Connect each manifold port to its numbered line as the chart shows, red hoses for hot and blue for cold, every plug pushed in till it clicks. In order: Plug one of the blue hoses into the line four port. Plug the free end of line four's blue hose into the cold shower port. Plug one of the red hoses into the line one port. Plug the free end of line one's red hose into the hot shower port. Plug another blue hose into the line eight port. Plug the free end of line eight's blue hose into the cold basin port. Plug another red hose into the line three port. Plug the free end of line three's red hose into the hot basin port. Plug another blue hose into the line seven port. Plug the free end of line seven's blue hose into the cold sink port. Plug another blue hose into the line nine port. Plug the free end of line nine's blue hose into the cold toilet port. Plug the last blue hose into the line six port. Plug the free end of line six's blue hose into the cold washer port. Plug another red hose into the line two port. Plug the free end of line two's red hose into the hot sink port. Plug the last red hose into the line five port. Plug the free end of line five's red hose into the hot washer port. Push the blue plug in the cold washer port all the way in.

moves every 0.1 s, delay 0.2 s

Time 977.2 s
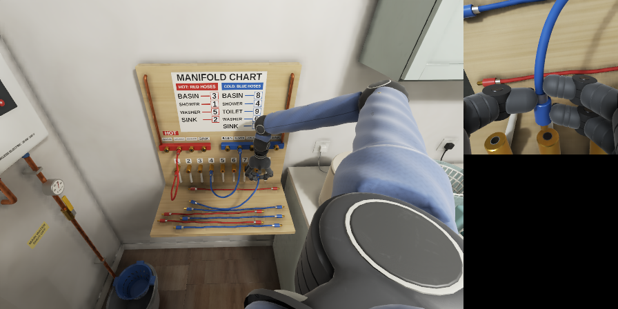C537 R536705461503599516401500517007t500485658i515511660m485520660e607563389 E452537

R500498502501498500500
R500498505502496500500
R500498506
R500498506
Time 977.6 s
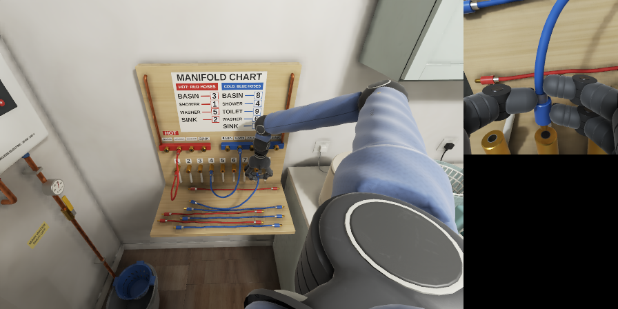C537 R536705463503599517401500514007t500485658i515511660m485520660e607563389 E452537

R499498505
R500498503
hold
R500498499
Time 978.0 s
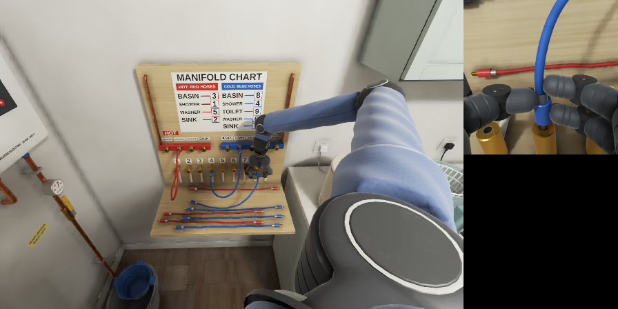C537 R536705466502598518401500513007t500485658i515511660m485519660e606563389 E452537

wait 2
R500498499
R500498501
R500498504t500511494i500490494m500490495
R500498505t500512493i500489494m500489495
